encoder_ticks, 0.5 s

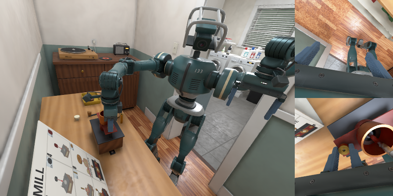R joints 93 12 -86 47 -90 96 75, 611 -119 136, -1 0 -100, -64 -77 1, 25. L joints -11 127 34 108 131 -95 35, 357 312 316, 0 0 -100, 0 -100 0, 110. Torso joints 371. Base. Camera 912 220 529, -76 -45 -47, -56 82 13
3111,2186,1066,2586,1019,3140,2905,25,1924,3495,2436,3276,3536,968,2443,110,371,0,0,2048

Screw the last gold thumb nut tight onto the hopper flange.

3117,2185,1044,2586,1039,3132,3655,14,1923,3493,2435,3279,3534,971,2444,110,373,0,0,2048
